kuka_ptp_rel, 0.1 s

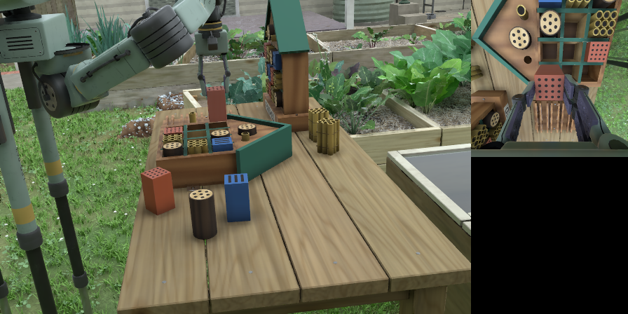R joints 47 111 -69 119 118 -97 -12, 581 121 188, 0 -1 -100, -100 -1 0, 48. Torso joints 619. Base. Camera 539 -1194 505, 6 93 -37, 99 -9 -7

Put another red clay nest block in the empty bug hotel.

PTP_REL {A1 -0.03, A2 -0.14, A3 -0.44, A4 0.30, A5 -0.32, A6 0.39, A7 0.11}
GRIP(38.4)
